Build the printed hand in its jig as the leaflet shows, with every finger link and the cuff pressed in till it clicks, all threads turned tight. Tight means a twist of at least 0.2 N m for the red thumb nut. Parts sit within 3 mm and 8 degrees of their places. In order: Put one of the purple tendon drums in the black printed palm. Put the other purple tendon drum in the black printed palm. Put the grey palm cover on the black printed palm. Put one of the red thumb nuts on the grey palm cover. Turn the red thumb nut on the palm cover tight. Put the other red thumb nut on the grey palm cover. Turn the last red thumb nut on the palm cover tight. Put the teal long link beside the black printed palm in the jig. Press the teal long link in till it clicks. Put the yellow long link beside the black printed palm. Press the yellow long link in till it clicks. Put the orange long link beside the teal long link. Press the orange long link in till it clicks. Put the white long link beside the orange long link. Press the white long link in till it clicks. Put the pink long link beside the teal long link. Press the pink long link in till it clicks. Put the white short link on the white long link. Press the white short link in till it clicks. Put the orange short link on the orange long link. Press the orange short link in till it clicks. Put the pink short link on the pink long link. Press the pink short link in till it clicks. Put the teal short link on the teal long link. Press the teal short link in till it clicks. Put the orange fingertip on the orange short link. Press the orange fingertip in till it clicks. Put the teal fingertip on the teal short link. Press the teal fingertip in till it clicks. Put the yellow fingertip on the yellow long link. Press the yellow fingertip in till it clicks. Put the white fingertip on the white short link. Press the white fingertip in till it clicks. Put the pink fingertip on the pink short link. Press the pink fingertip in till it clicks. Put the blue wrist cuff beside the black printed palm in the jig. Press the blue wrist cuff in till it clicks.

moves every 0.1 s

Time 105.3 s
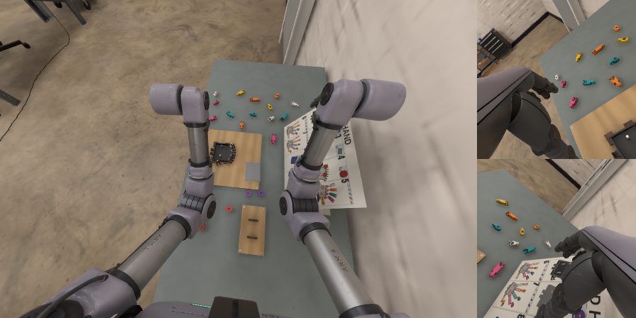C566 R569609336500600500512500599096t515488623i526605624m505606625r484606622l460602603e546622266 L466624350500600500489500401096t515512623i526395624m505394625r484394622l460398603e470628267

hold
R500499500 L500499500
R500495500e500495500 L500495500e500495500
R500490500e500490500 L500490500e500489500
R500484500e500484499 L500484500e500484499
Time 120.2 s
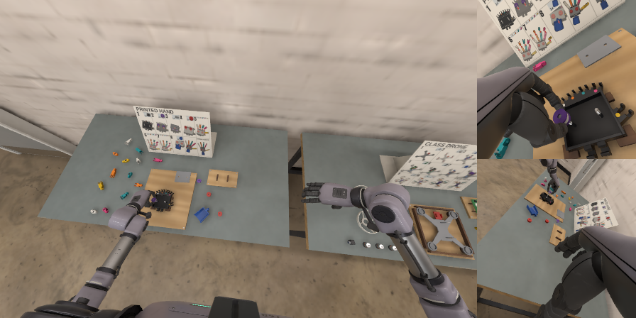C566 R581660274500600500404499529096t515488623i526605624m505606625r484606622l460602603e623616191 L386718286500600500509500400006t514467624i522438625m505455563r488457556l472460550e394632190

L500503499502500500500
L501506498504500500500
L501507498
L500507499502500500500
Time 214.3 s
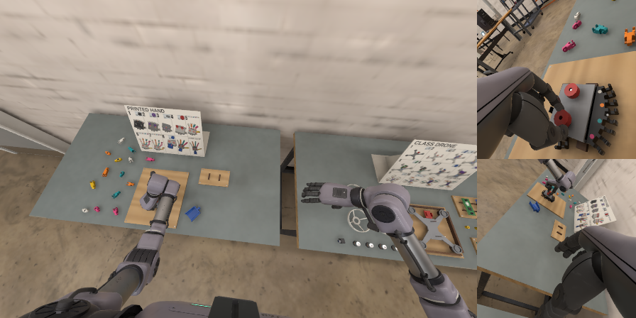C566 R581660274500600500404500529096t515488623i526605624m505606625r484606622l460602603e623616191 L388722285500600500585500553009t514470624i522437625m505457569r489460561l473463556e424649224

L498500499501551500500m500500497r500500497l500500498
L498500499501558500500
L498500499501559500500t503487496m500500497r500499497l500499498
L498500500501560500500
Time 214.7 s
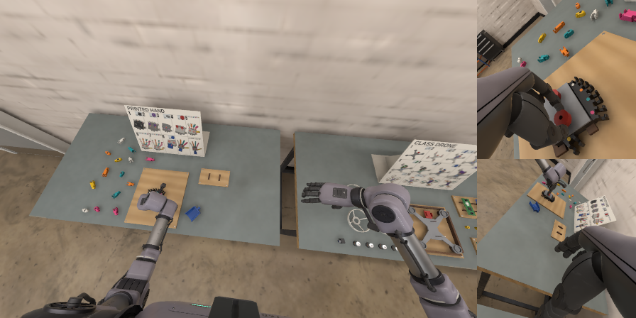C566 R581660274500600500404499529096t515488623i526605624m505606625r484606622l460602603e623616191 L387722285500600499597500474008t515470624i522437625m505457566r488459558l473462553e420648203

L498500500501558500500
L499500501501559500500m500499498r500499498l500499498
L499500501501559500500
L500500501501553499500
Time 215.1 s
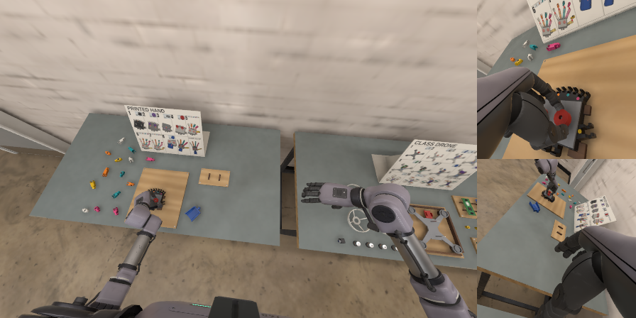C566 R581660274499600500404499529096t515488623i526605624m505606625r484606622l460602603e623616191 L386722286499600499545500411009t515470624i522437625m505456564r488458556l472461551e406640191

L500500501501545499500t502488497i499513496m500499499r500498499l500499499
L500500501501540499500
L500500501500538499500
L500500501500538500500
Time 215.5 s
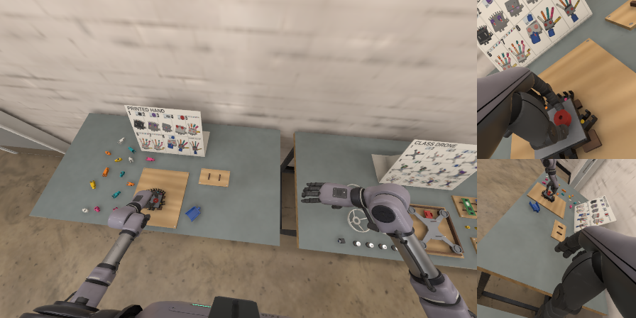C566 R581660274500600500404499529096t515488623i526605624m505606625r484606622l460602603e623616191 L386722286500600500489500401009t515470624i522437625m505455563r488457555l472460550e393633192

L500500501500537500500
L501500501499538500500
L501500501499540500500
L501500501499543499500
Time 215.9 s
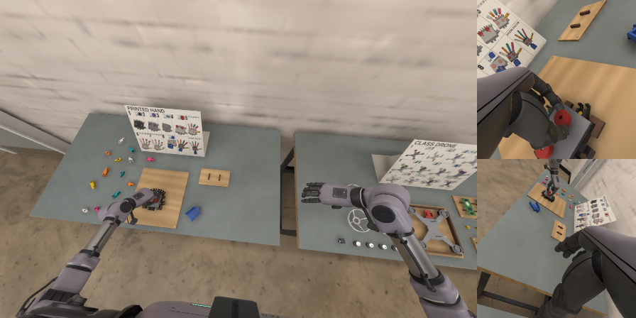C566 R581660274500600500404500529096t515488623i526605624m505606625r484606622l460602603e623616191 L387722287499600501438500422009t515470624i522437625m505455563r488457555l472460550e384627202

L501500500499548499500
L502500500499553499500
L502500500499558499500
L502500500499558500500
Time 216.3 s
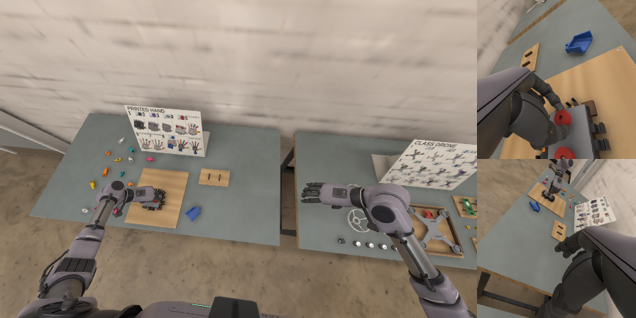C566 R581660274500600500404500529096t515488623i526605624m505606625r484606622l460602603e623616191 L387722287500600502401500488009t515470624i522437625m505455563r488457555l472460550e386630220

L502501499498559500500
L502501498498559501500
L502500498498553501500
L502500498498542501500i499512496
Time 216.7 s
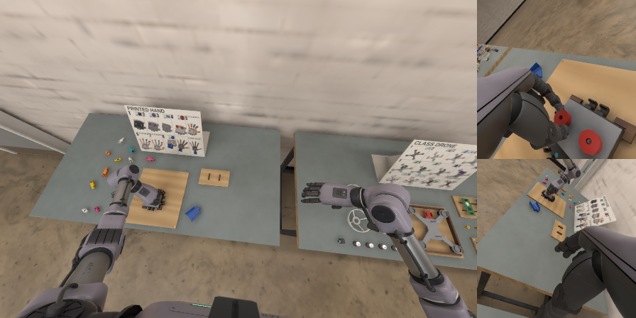C566 R581660274500600500404500529096t515488623i526605624m505606625r484606622l460602603e623616191 L388722287501600502421500562010t515470624i522437625m505455563r488457555l472460550e400636240

L501500499498528501500t501494498i500506498
L501500499498515501500t500499500i500499500
L500499499499507501500t500501500
L500498499i500499500
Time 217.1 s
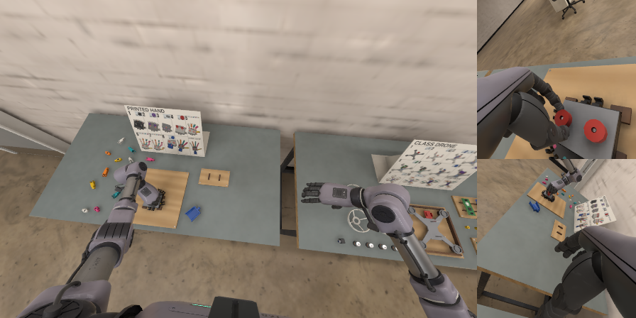C566 R581660274500600500404500529096t515488623i526605624m505606625r484606622l460602603e623616191 L388722286501600501436500576012t515472624i522435625m505455563r488457555l472460550e405637244

L500496500499492501500t500501500i500499500
L499495500499479501500i500498500
L498495500500464501500t500504500i501496500m500500501r500501501l500500501
L498496500500450500500i501496500m500501505r500502505l500501504
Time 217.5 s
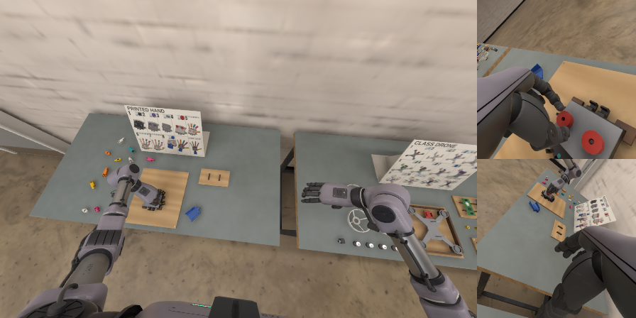C566 R581660274500600500404499529096t515488623i526605624m505606625r484606622l460602603e623616191 L388720287499600500412499548016t515474624i522433625m505455563r488457556l472460551e399636239

L498497501500442499500t500504500m500502507r500501505
L497498501501440499500m500502508r500501505l500501504
L498499500501440499500m500500506r500501505l500501505
L498499499501440499500m500500504r500501505
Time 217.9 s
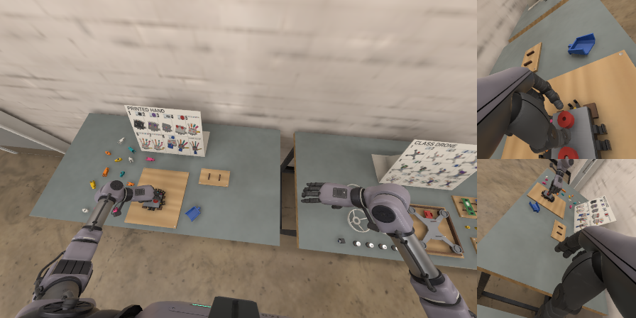C566 R581660274499600500404499529096t515488623i526605624m505606625r484606622l460602603e623616191 L387719287499600499407499464019t515477624i522431625m505457572r489459563l473462557e385629219

L499499499501445499500r500501504l500501504
L499500498502452499500m500500502
L499500499502455500500m500500501
L500500499501458500500
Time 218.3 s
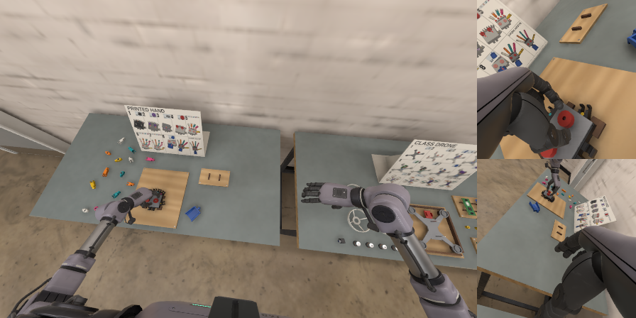C566 R581660274499600500404499529096t515488623i526605624m505606625r484606622l460602603e623616191 L386719286500600499451499413019t515477624i522431625m505457574r489460566l473462560e382625202

L500500499501461500500
L500500499502463500500
L501500499502463501500
L502500500501462501500
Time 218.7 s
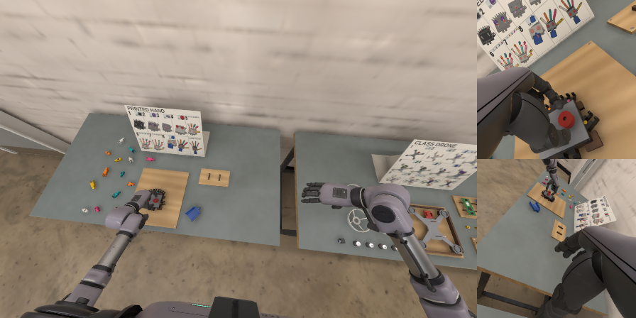C566 R581660274500600500404499529096t515488623i526605624m505606625r484606622l460602603e623616191 L386719286501600499504499400019t515477624i522431625m505457574r489460566l473462560e391631192

L501500500501461501500
L501500500501457501500
L501500499500449501500
L501500499500443501500
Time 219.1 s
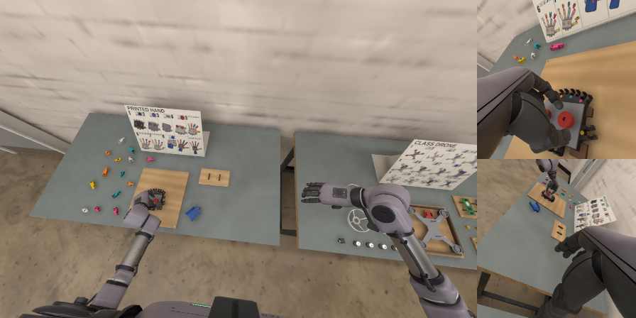C566 R581660274500600500404500529096t515488623i526605624m505606625r484606622l460602603e623616191 L387719285501600500565499424019t515477624i522431625m505457574r489460566l473462560e404639190

L501500500500440501500
L501500500500440501500
L502500500499440501500
L502502500499441501500
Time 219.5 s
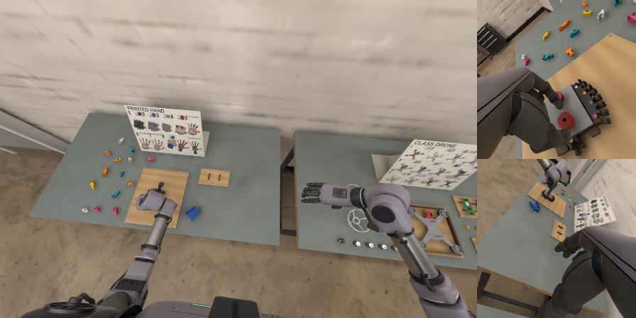C566 R581660274500600500404500529096t515488623i526605624m505606625r484606622l460602603e623616191 L387720285502600501600498500019t515477624i522431625m505457574r489460566l473462560e419648203

L502505500499441501500
L503506500498446501500t500497500i500502500
L502504501498455501500t500495500i500504500
L501502501498471500500
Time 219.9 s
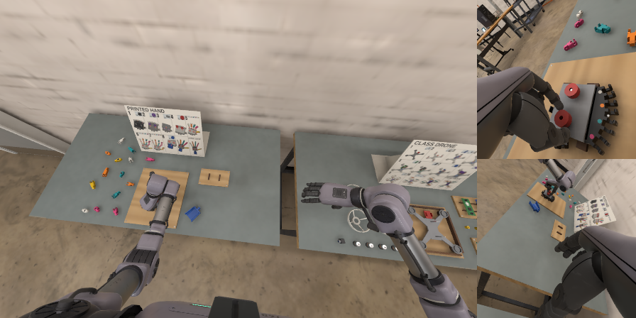C566 R581660274500600500404500529096t515488623i526605624m505606625r484606622l460602603e623616190 L388722285500600501576499565014t515474624i522433625m505457574r489460566l473462560e423649223

L500501500499486500500t500496500i500504500
Lt500496500i500504500
Lt500501500i500504500
Lt500499500i500501500
Lt501494498i500505498m500500499r500500499l500500499
Lt501488497i499509497m500500497r500500497l500500497
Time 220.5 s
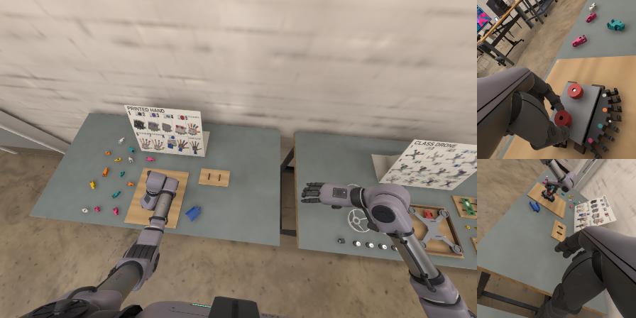C566 R581660274500600500404500529096t515488623i526605624m505606625r484606622l460602603e623616191 L388722285500600500572500570010t515471624i522437625m505457574r489460565l473462559e423649227

Lt501485496i499513496
Lm500500497r500500497
L500500500500507500500i499513496m500500497r500500497l500500498
L499500500500520500500m500500497l500500498
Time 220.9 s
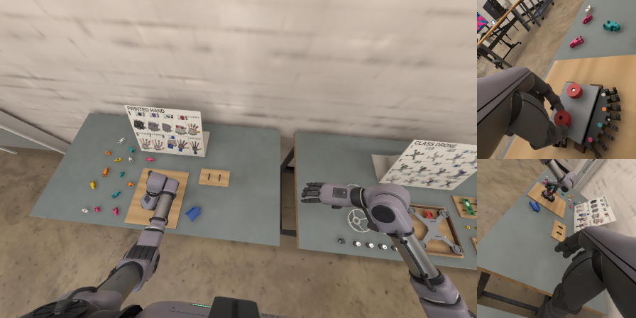C566 R581660274500600500404499529096t515488623i526605624m505606625r484606622l460602603e623616191 L388722285500600500576500565009t514470624i522437625m505457570r489460561l473462556e423649226

L499500499500535500500t502487496m500500497r500500497l500500498
L498500499500548500500m500500497r500499497l500500498
L498501499500555500500
L498500500501558500500m500500497r500499497l500499498
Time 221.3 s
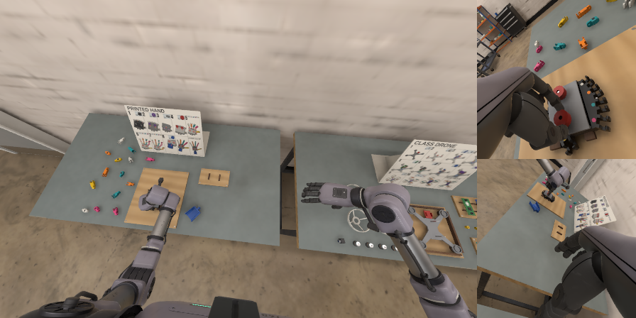C566 R581660274500600500404499529096t515488623i526605624m505606625r484606622l460602603e623616191 L387722285500600499600500500008t514470624i522437625m505456566r488459558l473462554e422649211

L498500500501559500500
L498500501501558500500
L499500501501560500500t503487497m500499498r500499499l500499498
L499500501501560499500
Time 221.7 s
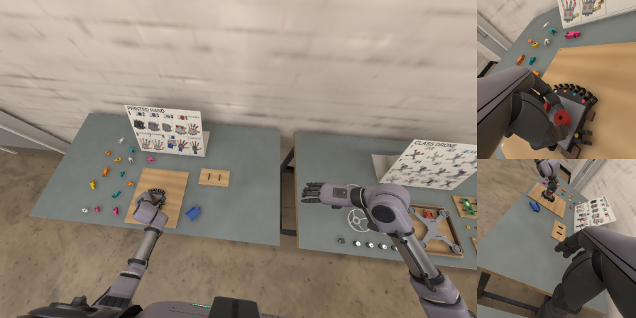C566 R581660274499600500404499529096t515488623i526605624m505606625r484606622l460602603e623616191 L387722285499600499567500426009t514470624i522437625m505456564r488458556l473461552e411643194

L500500501501555499500
L500500501501547499500
L501500502501541499500
L500500502500539499500
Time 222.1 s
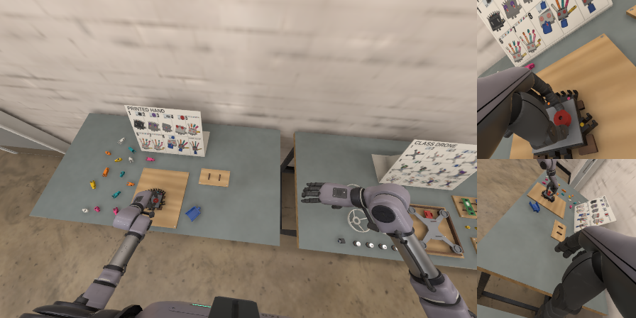C566 R581660274499600500404499529096t515488623i526605624m505606625r484606622l460602603e623616191 L387722286500600500506500400009t514470624i522437625m505455563r488457556l472461551e398635191

L500500501500537499500
L501501501500537500500
L501501501500538500500
L501501500499539499500
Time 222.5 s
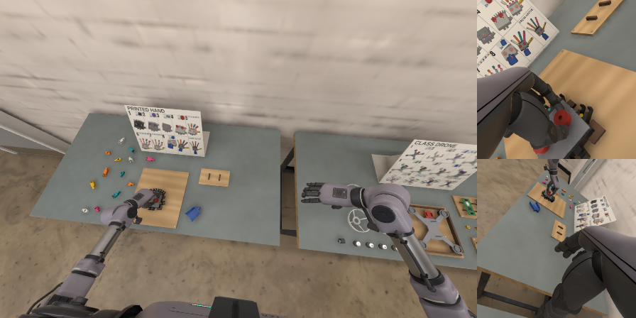C566 R581660274500600500404499529096t515488623i526605624m505606625r484606622l460602603e623616191 L387722287499600500454500411009t515470624i522437625m505455563r488457556l472461551e386629199

L502500501499541499500
L502500500499546499500
L502500500499552499500
L502501500499557500500
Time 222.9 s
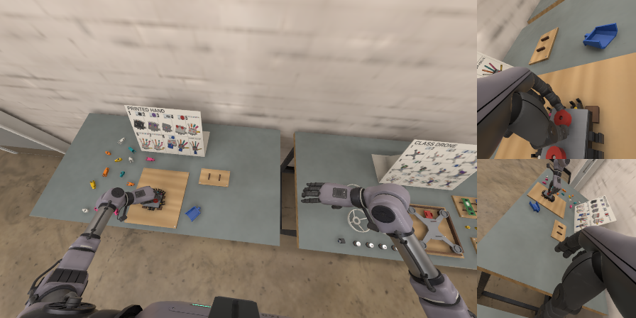C566 R581660274500600500404500529096t515488623i526605624m505606625r484606622l460602603e623616191 L387722287499600501408500462009t515470624i522437625m505455563r488457556l472461551e384629214

L503501500499559500500
L503500499498553500500
L502500499498542500500
L502500499498530500500t501493498i500506498
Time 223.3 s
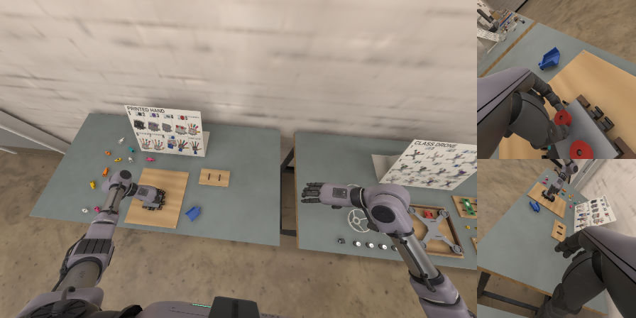C566 R581660274500600500404500529096t515488623i526605624m505606625r484606622l460602603e623616191 L388722287500600502404500529009t515471624i522437625m505455563r488457556l472461551e394634232

L501500499498517500500t500499500i500501500
L501500499498507501500t500501500i500499500
L501498499
L500497499499494501500t500501500i500499500
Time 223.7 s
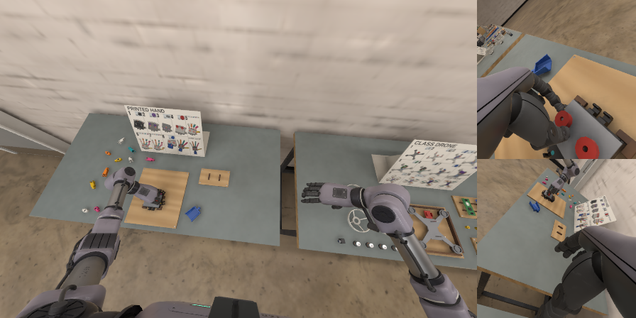C566 R581660274500600500404500529096t515488623i526605624m505606625r484606622l460602603e623616191 L388722287500600500407500538013t515473625i522436625m505455563r488457556l472461551e397635236

L499495500500481500500i500498500
L498495500500466500500t500504499i500495500m500500501
L497496499500452500500t500505499i500495500m500501505r500502505l500501504
L498497499500444500500t500504500m500502507r500501505l501502505
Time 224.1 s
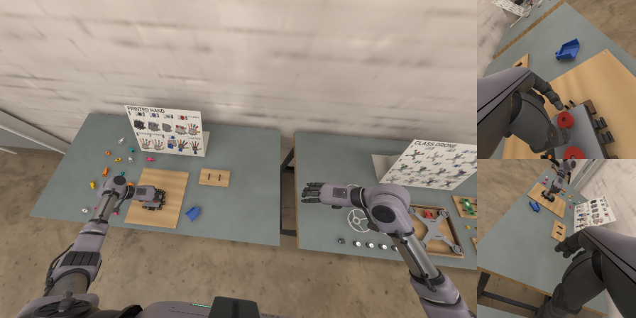C566 R581660274499600500404499529096t515488623i526605624m505606625r484606622l460602603e623616191 L388720287499600499401499484018t515477624i522431625m505456566r488459558l473461553e388632224

L498498499500441499500t500501500i500498500m500501507r500500507l501502505
L499499500501445499500m500500506r500501506l500501505
L499500499501450500500m500499504
L499500499502456500500r500501503
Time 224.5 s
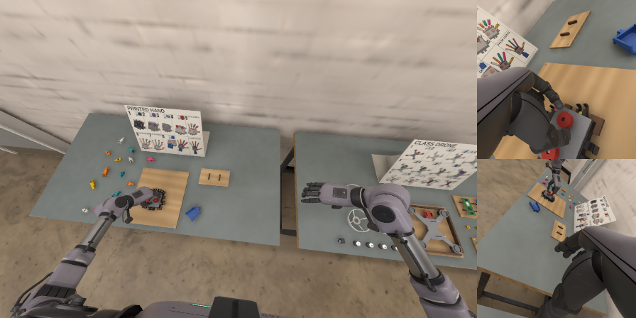C566 R581660274499600500404499529096t515488623i526605624m505606625r484606622l460602603e623616191 L387720286499600498439498420019t515477624i523430625m505457573r489460565l473463559e381625205

L499500499502459500500
L500500499502461500500m500500501l500500501
L501499499501461500500
L501499500501462501500
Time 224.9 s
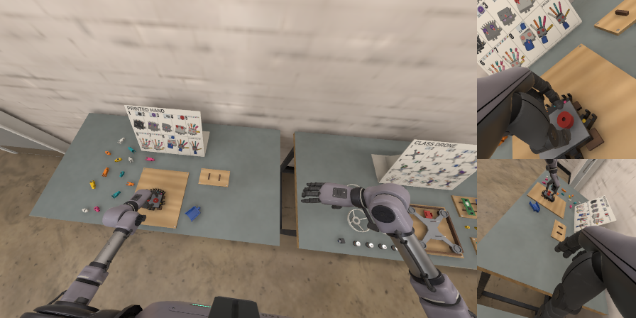C566 R581660274500600500404499529096t515488623i526605624m505606625r484606622l460602603e623616191 L387719286501600499491499400019t515477624i523430625m505456574r489460566l473463560e389629194

L500500500501461501500
L501501499501460501500
L500501499501455501500
L500500499500448502500
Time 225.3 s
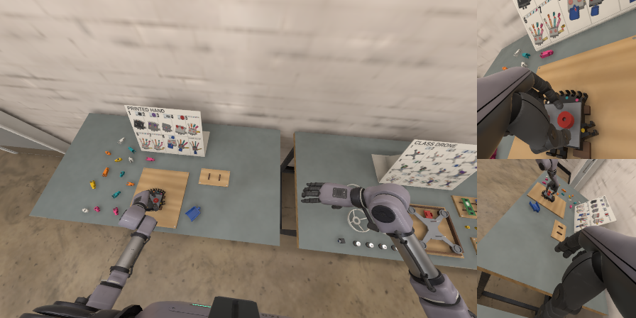C566 R581660274500600500404500529096t515488623i526605624m505606625r484606622l460602603e623616191 L386720285501600499551499414019t515477624i523430625m505456574r489460566l473463560e401637190

L501500499500443502500
L501500500500441501500
L501500500500440501500
L502500500499440501500
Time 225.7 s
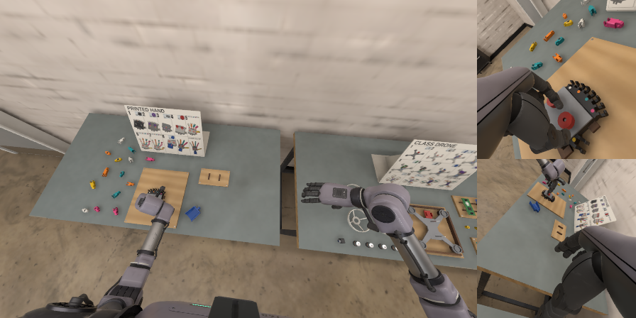C566 R581660274500600500404500529096t515488623i526605624m505606625r484606622l460602603e623616191 L387720285502600501598499482019t515477624i523430625m505456574r489460566l473463560e417646199

L502502500499440501500
L502505500499441501500t500501500
L502505500498447501500t500497500i500503500
L502504501498459501500t500496500i500504500
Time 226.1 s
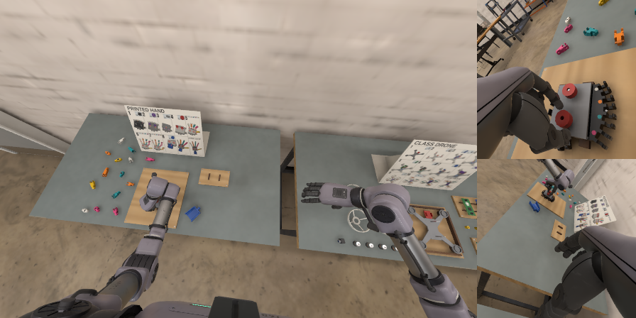C566 R581660274500600500404500529096t515488623i526605624m505606625r484606622l460602603e623616190 L388721285501600501586499550019t515477624i522431625m505456574r489460566l473463560e423649220

L501503500498473501500i500504500
L500501500t500497500i500504500
L500500500499497500500t500497500i500504500
Lt500497500i500505500
